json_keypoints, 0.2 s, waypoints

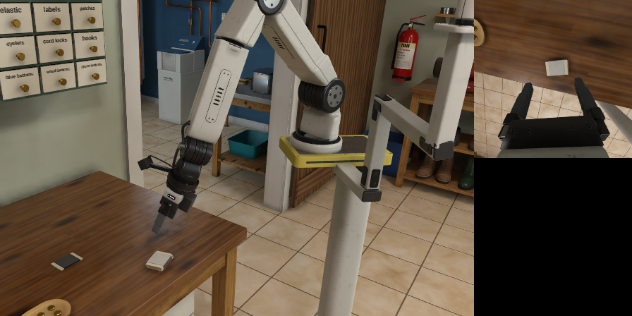R 510 150 901, 36 -12 -93, -44 -90 -6, 68. Camera 529 1030 1401, -19 -91 -37, -98 18 5
{"arm": {"points": [466.9, 163.6, 1011.8, 529.1, 189.1, 903.1, 490.3, 110.3, 898.1]}}

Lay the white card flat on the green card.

{"done": true}
